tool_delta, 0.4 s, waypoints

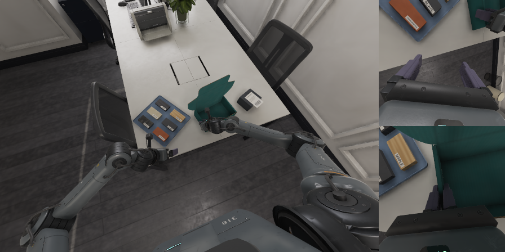R 88 796 343, -28 84 47, 86 0 51, 13. L -118 680 124, 31 89 32, 95 -31 -6, 94. Base. Camera 853, 0 93 37, 100 0 0

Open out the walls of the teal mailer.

R532487521470500547495 L500500500
